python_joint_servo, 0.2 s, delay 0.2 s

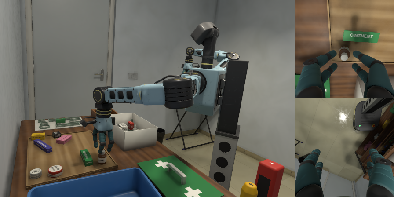R joints 44 133 -22 126 -48 95 104, 263 -394 328, 0 0 -100, 0 100 0, 112, tips 19 -66 131, 19 66 131, -19 66 131, -19 -66 131. L joints 90 104 -101 111 -94 80 -22, 332 500 80, 0 0 -100, 87 -49 0, 37, tips 18 26 131, 19 -27 131, -19 -27 131, -19 27 131. Torso joints 651. Base. Camera -146 1064 439, 44 -88 -19, -88 -47 8
right.servo_j([0.773, 2.317, -0.376, 2.205, -0.843, 1.652, 1.807])
right.gripper.move(0.112)
right.move_thumb(0.019, -0.066, 0.131)
right.move_index(0.019, 0.066, 0.131)
right.move_middle(-0.019, 0.066, 0.131)
right.move_ring(-0.019, -0.066, 0.131)
left.servo_j([1.572, 1.815, -1.756, 1.930, -1.634, 1.397, -0.387])
left.gripper.move(0.037)
left.move_thumb(0.018, 0.026, 0.131)
left.move_index(0.019, -0.027, 0.131)
left.move_middle(-0.019, -0.027, 0.131)
left.move_ring(-0.019, 0.027, 0.131)
torso.move(0.651)
base.move(0.000, 0.000, 0.000)

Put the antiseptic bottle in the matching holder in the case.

left.servo_j([1.510, 1.784, -1.823, 1.900, -1.664, 1.267, -0.370])
left.gripper.move(0.032)
left.move_thumb(0.018, 0.021, 0.131)
left.move_index(0.019, -0.023, 0.131)
left.move_middle(-0.019, -0.022, 0.131)
left.move_ring(-0.019, 0.022, 0.131)
